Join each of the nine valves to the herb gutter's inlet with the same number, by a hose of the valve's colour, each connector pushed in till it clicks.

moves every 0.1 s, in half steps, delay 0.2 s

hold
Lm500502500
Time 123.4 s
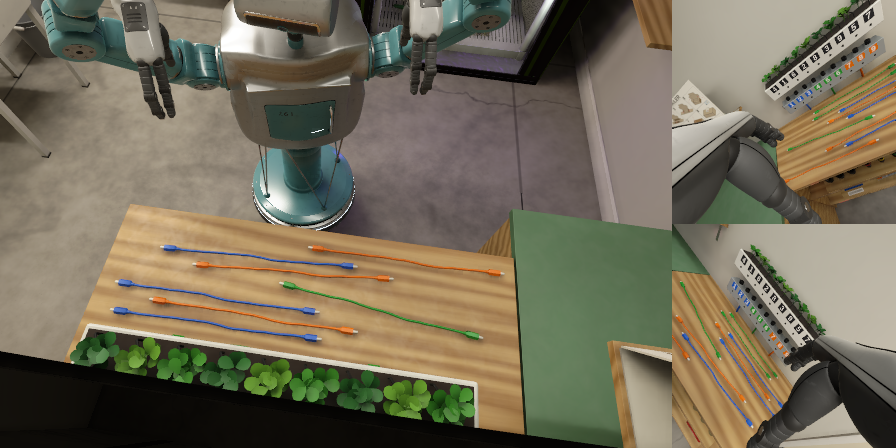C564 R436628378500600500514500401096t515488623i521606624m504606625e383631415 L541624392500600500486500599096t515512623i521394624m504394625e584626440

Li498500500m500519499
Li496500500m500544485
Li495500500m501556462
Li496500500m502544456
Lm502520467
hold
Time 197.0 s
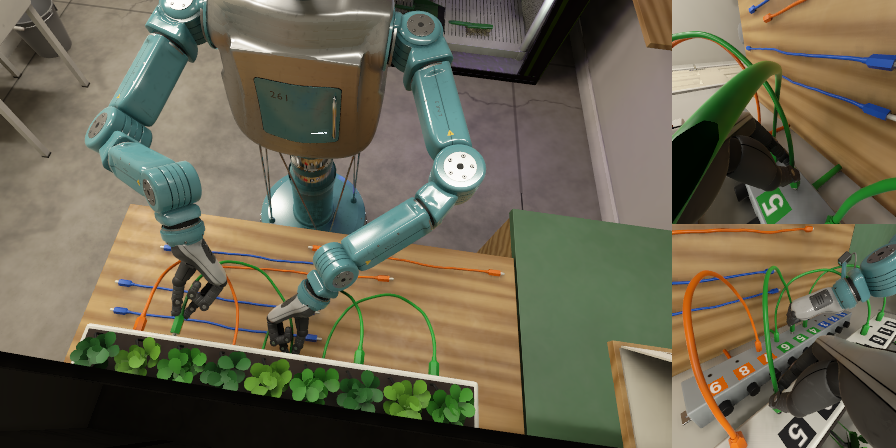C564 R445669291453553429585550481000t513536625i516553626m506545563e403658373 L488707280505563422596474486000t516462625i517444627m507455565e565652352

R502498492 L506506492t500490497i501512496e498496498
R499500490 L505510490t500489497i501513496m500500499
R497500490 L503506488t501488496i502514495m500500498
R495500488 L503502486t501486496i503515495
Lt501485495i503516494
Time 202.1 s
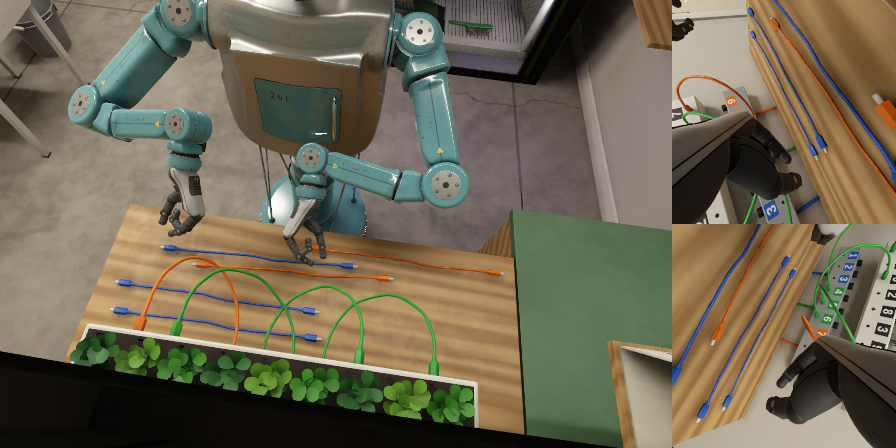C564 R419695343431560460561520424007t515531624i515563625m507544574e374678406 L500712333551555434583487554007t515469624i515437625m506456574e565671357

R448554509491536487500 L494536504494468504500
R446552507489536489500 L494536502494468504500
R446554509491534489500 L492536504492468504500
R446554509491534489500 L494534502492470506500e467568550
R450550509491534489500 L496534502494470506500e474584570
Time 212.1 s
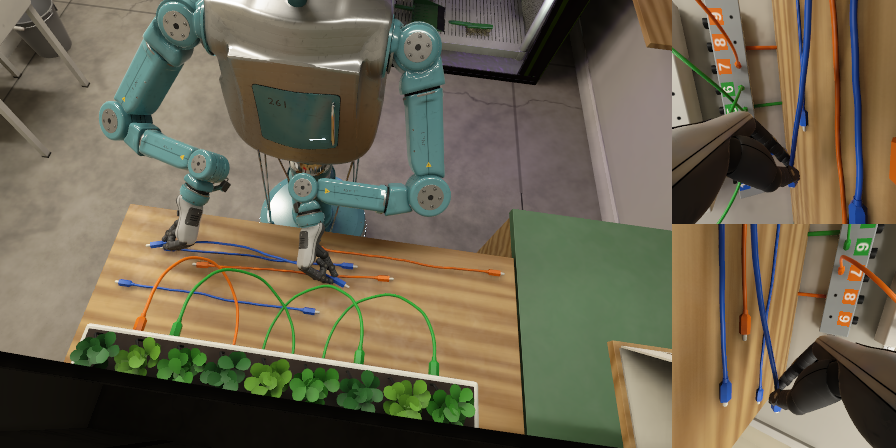C564 R412718345424563485524507403000t515539625i516557626m507545563e381694413 L510725327563565457550508586000t515462625i516444626m506456563e562691365

R578454497510464505500t501509497i502491497e531496448 L552492499492534506500t500493498i501508498m500500501e603454522
R576454495510464505500t500508498i501492498m500500501e533492446 L548494497492536506500m500500502e602446526
R574454494510466507500m500500502e537490444 L542496495492536508500
R572454490510466507500 L538496498495534510500m500500502
R569450488508466508500m500500502 L532496496495534510500
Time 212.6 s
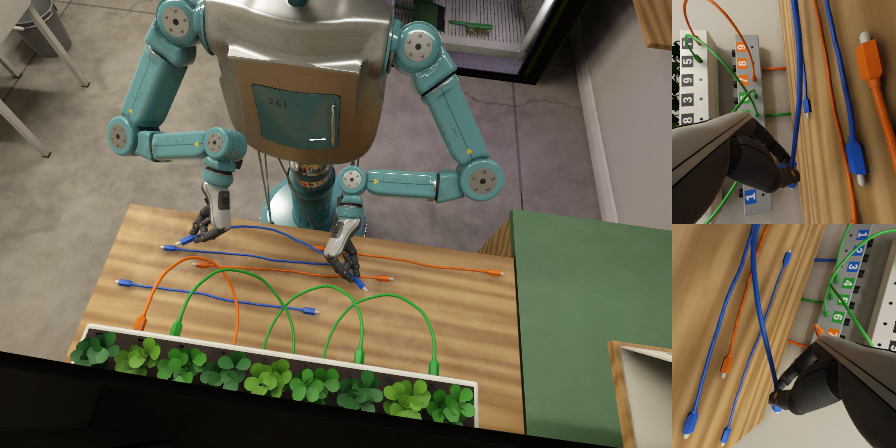C564 R433706344429562467553517417000t515538625i516557626m507545563e389694401 L523723326543564436573517566000t515463625i516445626m506456564e589681371

R567448484508466508500 L526498496495534512500
R567448482509466510500 L520498497495536512500
R567448478509466511500 L516500495495536512500t501491497i501508497
R565446476509464511500 L510500495495534514500t501489497i502510497
R563446474509464511500t501510497i502490497 L506500496495534516500t500491497i501508497m500500499
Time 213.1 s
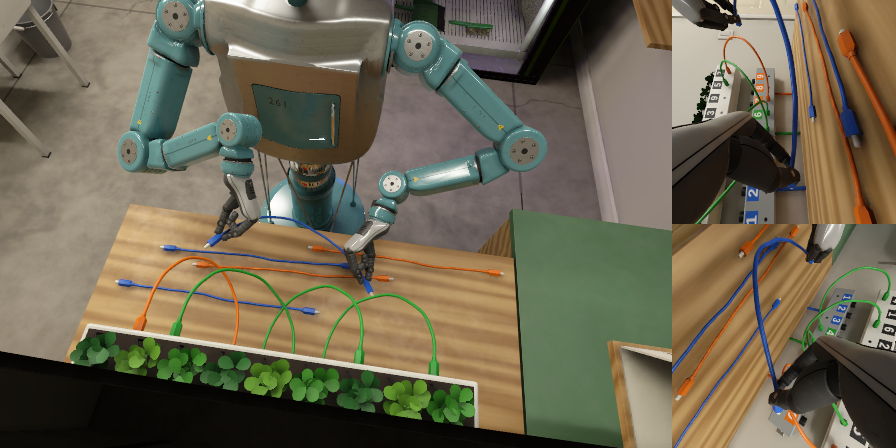C564 R452693339436559451574528439000t515538625i516557627m507545566e401689386 L529722325514563424587529539000t515464625i516445626m506456566e608668382

R562446472507466514500t501511497i502489497e537442446 L502500494497534514500
R562444470507466514500t501512496i502488496m500500499e524416440 L500502492497534514500
R560444464507466514500t501513496i502487496m500500498e513398443 L497502484497532514500m500500501
R557444456507466512500t501515495i502486495e509390453 L497502480497530512500e495498490
R549452445507470510500t501516494i502485494m500500498e504390466 L494502464497528512500e486494469
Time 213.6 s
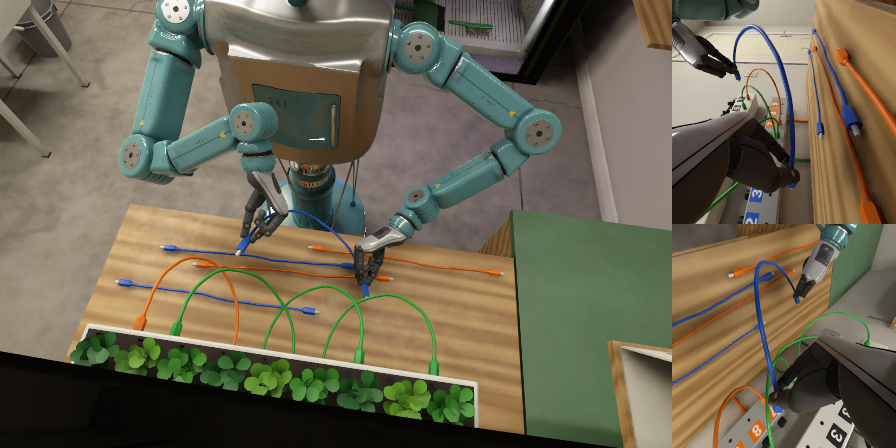C564 R469678331447556436585542467000t515538625i516556627m507545565e411675371 L529722323482560422590542511000t515463625i516444626m506455565e614663389

R534462430506476508500e503410478 L491502442499528512500e471490444
R517474419504484506500 L487502423501524510500
R503488414502490502500 L486500409500514506500
R493496414 L484498405
R489500415 L486494403
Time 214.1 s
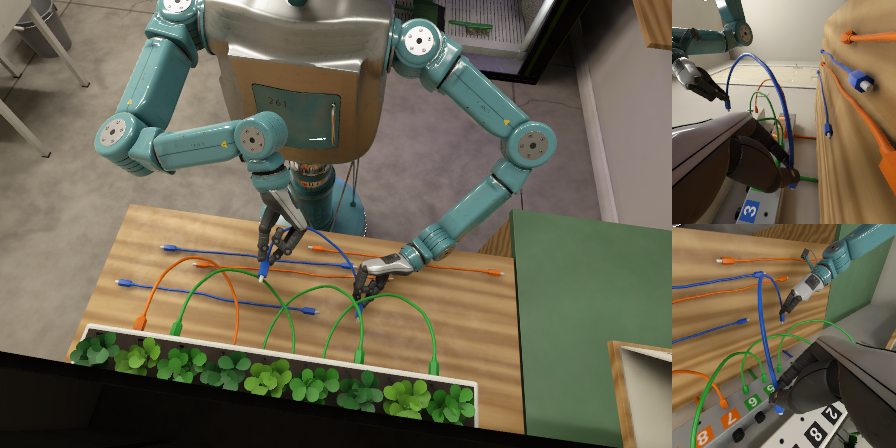C564 R479668314457556429585550488000t515539625i516557626m507545563e414651363 L526722309459555428586550490000t515463625i516444626m506455566e609662380

R487502423 L487486411t501490497i502510497m500500499
R488504439 L489476424t500492498i501508498e457478452
R491504454 L492462440
R494504466498500500500t501513496i502486496 L493450454
R495504476t501510497i502490497 L494452464m500500501
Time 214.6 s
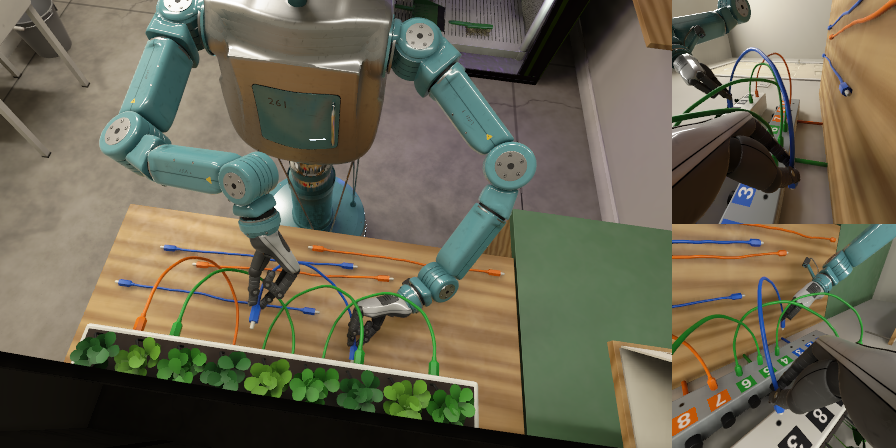C564 R476668295458556429586550489000t515539625i516557626m507545563e418648362 L522719286458555428586550489000t515464625i516445626m506455565e595660364

R497504482t501509498i502491498m500500501 L494460472e485468481
R497502488m500500502 L497474482e487470485
Ri501491497 L499486490
Ri501490497
hold
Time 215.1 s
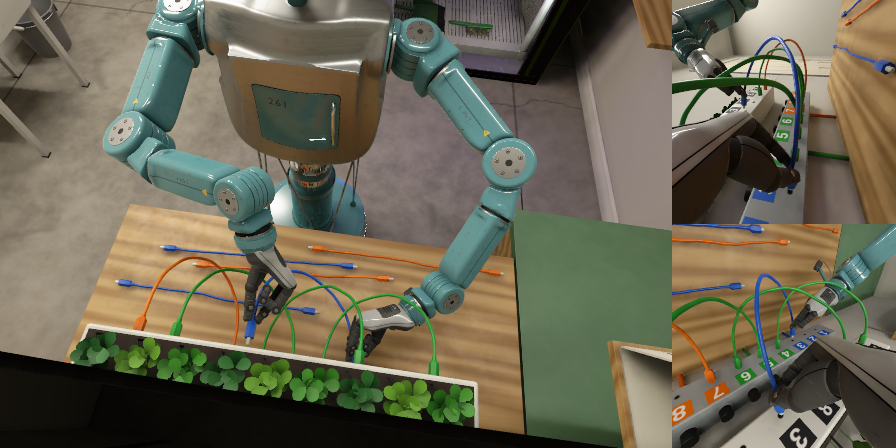C564 R475669289458556428586550488000t515539626i517557627m507545564e419648362 L521709278458555428586550489000t515464625i516445626m506455566e591652359

hold
hold
hold
R500504494 L496500496
R499506490 L494502492
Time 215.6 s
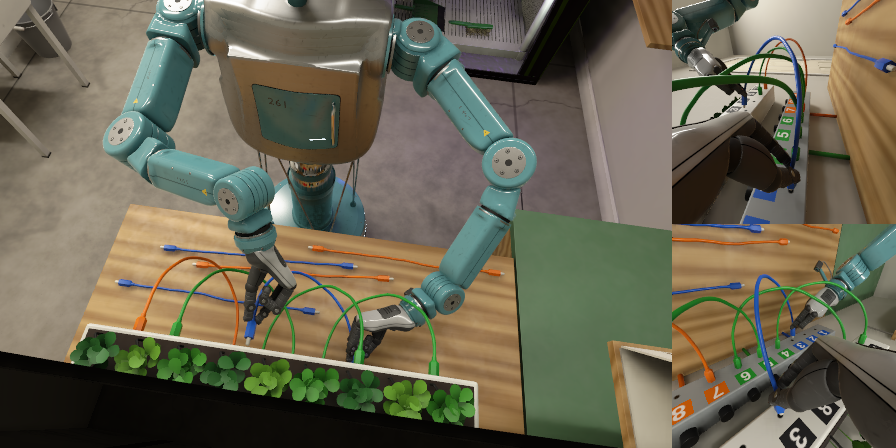C564 R475669289458555428586550488000t515539626i516557627m507545565e419648362 L521709278458555428586550489000t515464625i516445626m506455566e591652359

R499506488 L493502490
R499502490 L498500492e487492491
R497500490 L500500492e485488489
R497498490 L499498490e485490489
R500498492 L500500492e487494491
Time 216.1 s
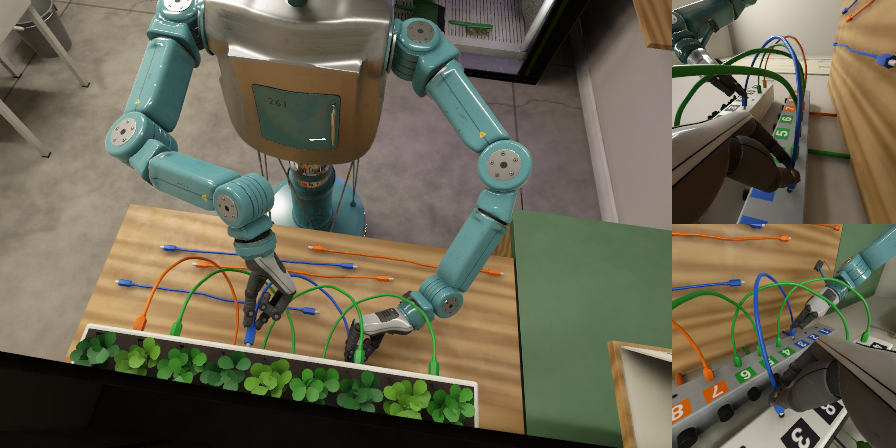C564 R475670287458555428586550488000t515539626i516557627m507545565e420648362 L520709276458555428586550489000t515464625i516445626m506455566e588651356

R500494494 L502498494
R500492492t500511496i501489496 L504498492t501490497i502509497
R499492490t501512496i502488496 L503498490t501489497i502510497m500500499e490494493
R499494488t501514495i502487495m500500499 L501500490t501488496i502511496m500500498e487492491
R497496488t501515495i503485495m500500498 L499500488t500486496i501512496e485494491
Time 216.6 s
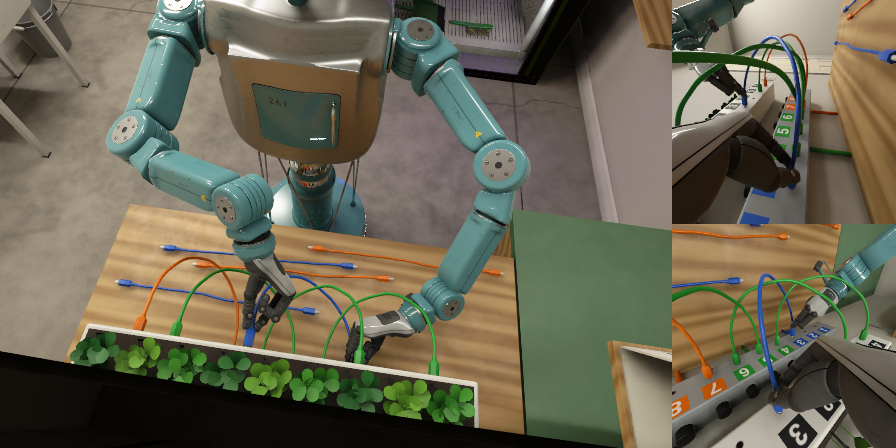C564 R475669286458556428586550489000t515539625i516557627m507545565e421647361 L521709275458555428586550489000t515464625i516445626m506455566e586650355

R495500488t501516495i502484495 Lt501485495i502513495m500500498
Ri502483494 Lt501484495i502514495
hold
hold
R493508486t501518493i503482493 L495500488t501482494i503516494
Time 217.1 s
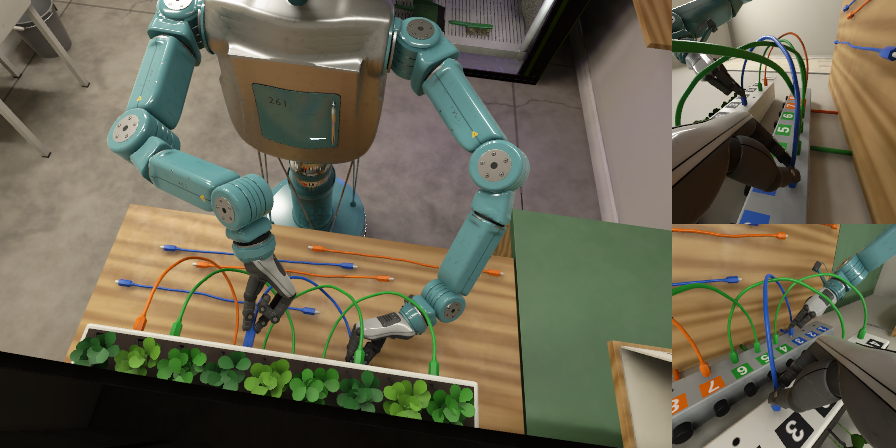C564 R475667285458556428586550489000t515539626i516556627m507545563e422646361 L521708274458555428586550489000t516463625i517445626m506455564e584648354

R489510481t502521492i504479492 L493500482t501480492i503519492e477494487
R487508477 L495504476m500499499e461486478
R486506471 L496502472t500480492e455484477
R486504467t501521492 L496500472e463492484
R484502465 L494498472e475502489
